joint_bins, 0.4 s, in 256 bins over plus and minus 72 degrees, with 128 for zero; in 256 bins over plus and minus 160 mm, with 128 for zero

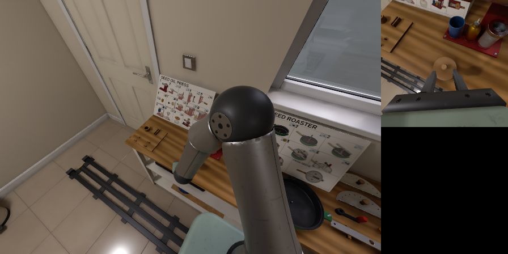R joints -51 35 17 136 -125 35 -25, 289 377 898, 50 28 -82, 49 -87 0, 40. Torso joints 581. Base. Head 29 49. Camera 1 188 1589, 57 32 -76, 49 -87 0

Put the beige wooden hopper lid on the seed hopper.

129 130 127 126 127 127 127 93 128 128 128 128 128 128
